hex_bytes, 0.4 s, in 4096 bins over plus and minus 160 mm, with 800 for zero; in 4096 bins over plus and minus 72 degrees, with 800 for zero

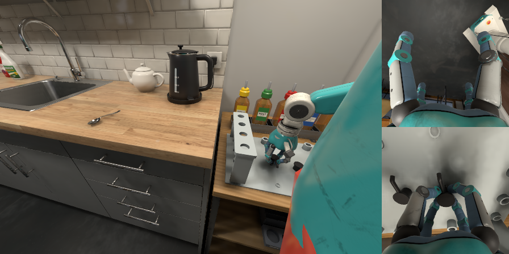R 308 378 361, 0 100 1, -38 -1 92, 15, tips 0 -13 124, 14 0 123, 0 16 123, -14 0 123. L -530 123 -26, 0 100 0, 68 0 73, 126, tips 0 73 123, 73 0 123, 0 -73 123, -73 0 123. Base. Head -47 33. Camera 414, 0 54 84, 100 0 0

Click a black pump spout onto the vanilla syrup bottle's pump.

738A5C4C88038027D8FF8800800800800800800800800800800800800800800800800800800000800800800800800800800800800800800800800800800800800
